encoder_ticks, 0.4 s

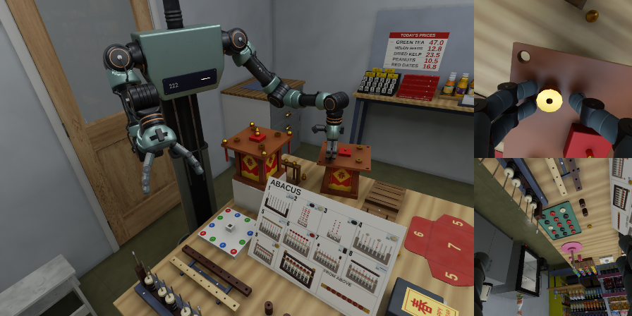R joints 19 0 127 0 -111 -90, 541 -238 398, 56 0 -83, 0 100 0, 126, tips 0 -75 146, 12 74 147, -12 74 147. L joints 14 34 87 33 -102 -46, 480 441 197, 0 0 -100, -71 71 0, 32, tips 0 25 145, 12 -23 146, -12 -24 147. Torso joints 935. Base. Camera 1142 -350 795, -76 39 -52, 50 86 -8
2261,2053,3488,2052,787,1027,126,0,-75,146,12,74,147,-12,74,147,2210,2431,3040,2427,889,1519,32,0,25,145,12,-23,146,-12,-24,147,935,0,0,2048

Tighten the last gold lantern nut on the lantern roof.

2262,2053,3488,2052,787,1027,126,0,-75,146,12,74,147,-12,74,147,2208,2429,3044,2427,888,2127,32,0,25,145,12,-23,146,-12,-25,147,935,0,0,2048
